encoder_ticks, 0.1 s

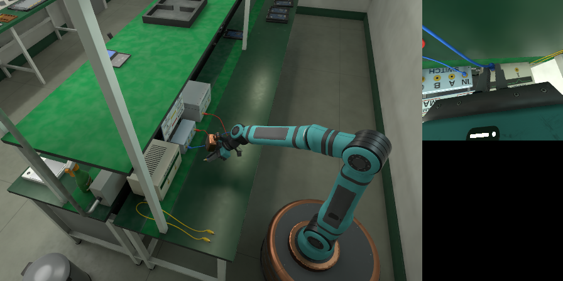R joints 48 -2 124 58 40 -89, 564 -382 74, 71 1 -70, -1 100 0, 12. Camera 628 471 1177, -6 -66 -75, -99 12 -3
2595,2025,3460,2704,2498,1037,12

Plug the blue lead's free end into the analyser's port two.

2500,2029,3464,2668,2327,1227,0
